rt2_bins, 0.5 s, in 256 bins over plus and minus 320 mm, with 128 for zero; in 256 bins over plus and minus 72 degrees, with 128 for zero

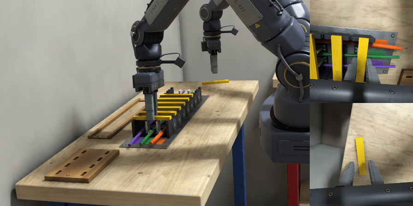R 402 -482 56, 0 0 -100, -31 95 0, 29. L 455 163 61, 0 9 -100, 1 100 9, 17. Base. Camera 43 1360 421, 31 -92 -25, -95 -30 -8

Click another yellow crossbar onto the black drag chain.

0 128 128 128 128 128 128 188 128 129 123 120 128 128 255 128 128 128
